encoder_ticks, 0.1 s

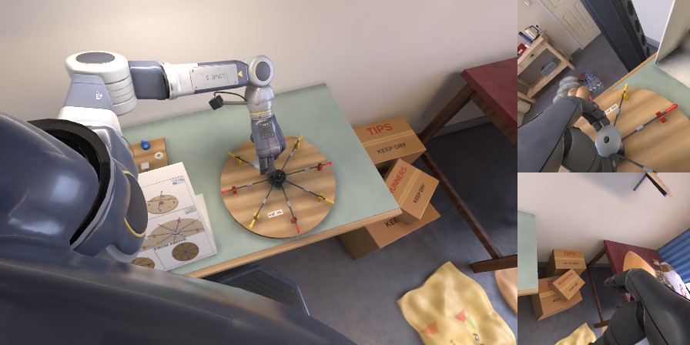R joints 91 85 -41 108 91 -102 14, 363 -401 1252, 0 0 -100, 100 0 0, 96, tips 15 -12 123, 21 106 124, 4 106 125, -13 107 122, -28 104 102. L joints 42 72 -102 73 -68 84 70, 414 169 907, 0 0 -100, 74 67 0, 42, tips 15 -19 124, 24 -76 125, 6 -76 125, -10 -42 56, -22 -41 51. Torso joints 663. Base. Head 25 62. Camera 92 26 1505, 42 20 -88, 42 -91 0
3085,3014,1578,3282,3078,886,2210,96,15,-12,123,21,106,124,4,106,125,-13,107,122,-28,104,102,2524,2869,885,2878,1272,3008,2847,42,15,-19,124,24,-76,125,6,-76,125,-10,-42,56,-22,-41,51,663,0,0,2048,2334,2753

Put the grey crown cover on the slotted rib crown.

3085,3014,1579,3282,3079,886,2211,96,15,-12,123,21,106,124,4,106,125,-13,107,122,-28,104,102,2445,2846,893,2825,1271,2978,2861,27,16,-27,123,24,-72,125,6,-73,124,-11,-43,56,-21,-41,51,663,0,0,2048,2332,2753
